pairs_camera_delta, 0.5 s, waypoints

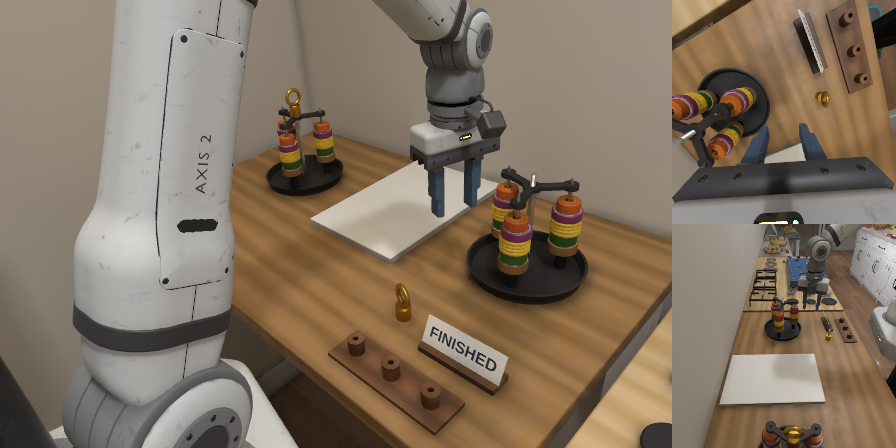R 168 -31 724, 11 85 52, -92 28 -26, 42. Base. Camera 1393, -11 -85 -52

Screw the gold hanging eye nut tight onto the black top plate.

position x=-74 y=+106 z=+8 rotation rx=+0.4 ry=+0.2 rz=+0.5 | base forward=+0 left=+0 turn_left=+0.0
